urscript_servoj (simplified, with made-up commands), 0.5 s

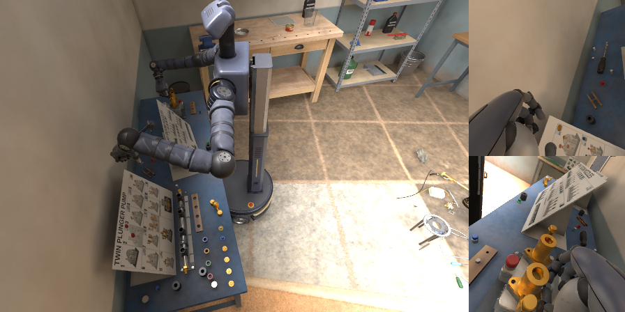R joints 50 40 -44 59 97 -101 -88, 512 -300 911, -22 2 -98, -20 98 7, 0, tips 18 36 106, 19 56 108, 7 45 62, -10 43 56, -22 42 51. L joints 111 99 -94 109 104 -71 -19, 419 460 1153, 0 0 -100, -88 48 0, 23, tips 17 -21 106, 16 -73 108, 6 -44 74, -10 -40 66, -21 -39 60. Torso joints 772. Base. Camera -46 1007 1860, 6 -63 -77, -100 -5 -4
right: servoj([0.8717, 0.6963, -0.7766, 1.0241, 1.6897, -1.7592, -1.5283])
right: rq_move(255)
right: set_thumb([0.018, 0.036, 0.106])
right: set_index([0.019, 0.056, 0.108])
right: set_middle([0.007, 0.045, 0.062])
right: set_ring([-0.010, 0.043, 0.056])
right: set_little([-0.022, 0.042, 0.051])
left: servoj([1.9358, 1.7364, -1.6437, 1.8992, 1.8143, -1.2449, -0.3295])
left: rq_move(194)
left: set_thumb([0.017, -0.021, 0.106])
left: set_index([0.016, -0.073, 0.108])
left: set_middle([0.006, -0.044, 0.074])
left: set_ring([-0.010, -0.040, 0.066])
left: set_little([-0.021, -0.039, 0.060])
set_torso([0.772])
set_base([0.000, 0.000, 0.0000])

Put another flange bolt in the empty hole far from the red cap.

right: servoj([0.8636, 0.6821, -0.7813, 0.9894, 1.6770, -1.7468, -1.5595])
right: rq_move(254)
right: set_thumb([0.019, 0.044, 0.102])
right: set_index([0.020, 0.047, 0.103])
right: set_ring([-0.011, 0.044, 0.055])
right: set_little([-0.021, 0.041, 0.052])
set_base([0.000, 0.000, -0.0002])
